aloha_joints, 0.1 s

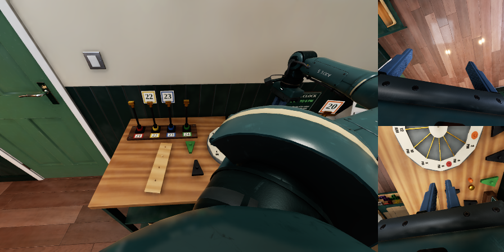R joints 82 132 -81 87 -84 93 -90, 64 -697 248, 1 0 -100, 71 -70 1, 19. L joints -30 79 54 122 94 -115 32, 293 440 284, 0 0 -100, -12 99 0, 110. Torso joints 432. Base. Head -53 40. Camera 82 -66 570, 46 -61 -64, -80 -60 0
[-0.518, 1.374, 0.946, 2.134, 1.643, -2.014, 0.562, 1.00, 1.433, 2.300, -1.416, 1.513, -1.475, 1.617, -1.566, 0.17, 0.432, 0.000, 0.000, 0.000, -0.924, 0.699]

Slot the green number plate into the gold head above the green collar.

[-0.516, 1.372, 0.949, 2.139, 1.645, -2.018, 0.566, 1.00, 1.434, 2.300, -1.418, 1.509, -1.474, 1.616, -1.570, 0.17, 0.432, -0.019, -0.017, -0.022, -0.924, 0.699]
